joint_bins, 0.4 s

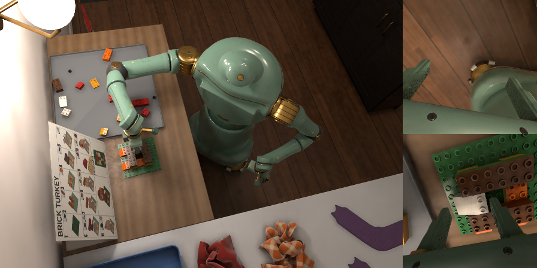R joints 114 47 -77 101 -134 132 -129, 575 -244 859, 0 0 -100, 71 70 0, 57. L joints -13 38 -12 130 53 -101 62, 286 292 495, 1 0 -100, -1 -100 0, 110. Torso joints 106. Base. Camera 962 141 2122, -41 -12 -90, -48 87 11

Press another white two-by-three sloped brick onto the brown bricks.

139 162 125 119 125 139 145 121 128 128 128 128 128 128 128 255 128 128 128 128
